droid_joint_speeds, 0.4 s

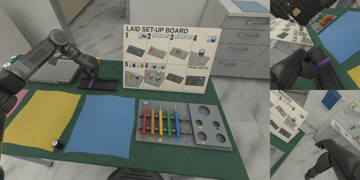R joints 22 101 0 108 95 -69 19, 410 -456 265, 0 0 -100, 100 0 0, 96, tips 15 -12 123, 21 106 124, 4 106 125, -13 107 122, -28 104 102. L joints 67 46 -58 69 105 -85 -73, 524 270 49, 0 0 -100, 0 100 0, 1, tips 15 -35 124, 16 -57 125, 7 -45 63, -10 -43 56, -22 -42 51. Torso joints 283. Base. Head 6 49. Camera 93 7 517, 62 7 -78, 10 -100 -1

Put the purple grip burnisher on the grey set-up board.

[0.00, 0.00, 0.00, 0.00, 0.00, 0.00, 0.00, 0.00, 0.000, 0.000, 0.000, 0.000, 0.000, 0.000, 0.000, 0.000, 0.000, 0.000, 0.000, 0.000, 0.000, 0.000, 0.000, -0.03, 0.09, 0.02, 0.18, 0.02, 0.02, 0.10, 1.00, 0.000, 0.000, 0.000, 0.000, 0.000, 0.000, 0.000, 0.000, 0.000, 0.000, 0.000, 0.000, 0.000, 0.000, 0.000, 0.000, 0.000, 0.000, 0.000, 0.00, 0.00]
